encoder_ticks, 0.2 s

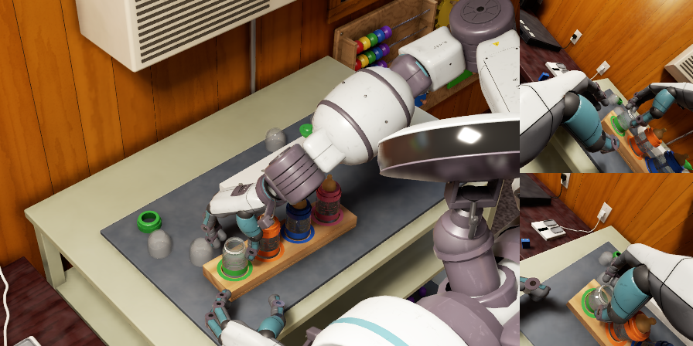R joints 132 40 -116 126 46 -61 86, 641 -25 113, 1 1 -100, 95 30 1, 54, tips 21 19 153, 30 93 155, 6 94 155. L joints 47 47 -72 140 -48 -76 162, 523 35 93, 70 -68 -22, -70 -72 0, 69, tips 21 -13 154, 30 -102 154, 6 -103 155. Torso joints 387. Base. Camera -217 691 1269, 56 -51 -66, -67 -74 1
3551,2498,729,3485,2569,1358,3023,54,21,19,153,30,93,155,6,94,155,2586,2582,1229,3645,1505,1186,3886,69,21,-13,154,30,-102,154,6,-103,155,387,0,0,2048

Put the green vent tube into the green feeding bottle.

3607,2508,747,3495,2642,1334,3015,62,21,17,153,30,99,155,6,98,155,2586,2582,1229,3645,1506,1185,3885,69,21,-13,154,30,-103,154,6,-103,154,387,0,0,2048
